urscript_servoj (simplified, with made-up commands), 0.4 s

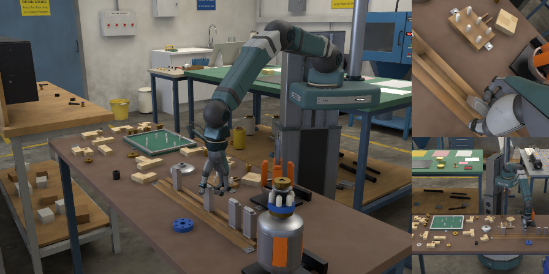R joints 48 67 63 50 -170, 479 -501 78, 32 -51 -80, -42 68 -60, 25, tips 15 39 125, 24 78 98, 4 80 104. Torso joints 732. Base. Camera 1526 -570 569, -95 7 -29, 8 100 -2
servoj([0.8428, 1.1696, 1.1030, 0.8668, -2.9725])
rq_move(188)
set_thumb([0.015, 0.039, 0.125])
set_index([0.024, 0.078, 0.098])
set_middle([0.004, 0.080, 0.104])
set_torso([0.732])
set_base([0.000, 0.000, 0.0000])

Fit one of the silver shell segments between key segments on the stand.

servoj([0.8428, 1.1686, 1.1047, 0.8658, -2.9727])
rq_move(227)
set_thumb([0.018, 0.054, 0.119])
set_index([0.024, 0.079, 0.098])
set_base([0.000, 0.000, -0.0005])
